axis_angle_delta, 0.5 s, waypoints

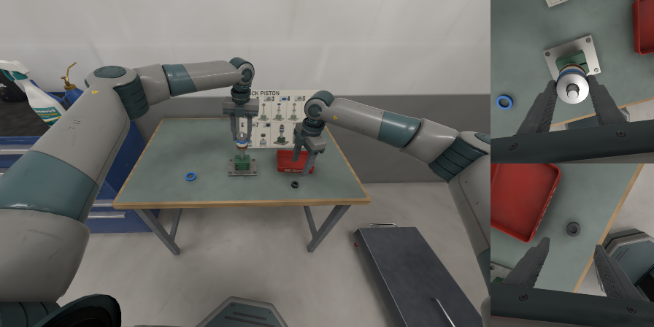R 649 -136 910, 0 0 -100, -92 -40 0, 72. L 724 112 969, 0 0 -100, -1 -100 0, 49. Base. Head 8 45. Camera 138 11 1417, 69 10 -71, 14 -99 0

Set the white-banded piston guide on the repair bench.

right position: 0.4 1.1 0.5; rotation: -0.30 -0.95 -0.04 0.1
left position: 0.0 0.2 6.0; rotation: -0.76 -0.61 0.20 0.1; gripper: 3.7
head: 0.0 -0.1
